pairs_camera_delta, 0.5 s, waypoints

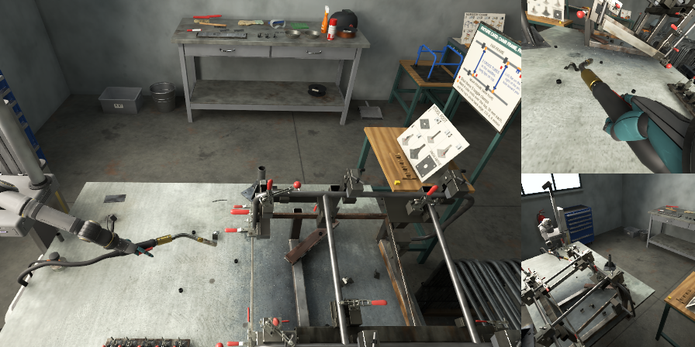R -502 303 1319, 2 32 95, 88 45 -17, 8, tips 16 55 93, 19 118 84, 6 33 73. Base. Camera 1198, 3 -75 -66

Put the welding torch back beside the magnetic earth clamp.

position x=-24 y=-26 z=-61 rotation rx=+4.6 ry=+4.5 rz=+19.5 grip=-8 thumb thumb_x=-3 thumb_y=+8 thumb_z=-5 index index_x=+6 index_y=+2 index_z=-2 middle middle_x=+1 middle_y=-4 middle_z=-9 | base forward=+0 left=+0 turn_left=+0.0
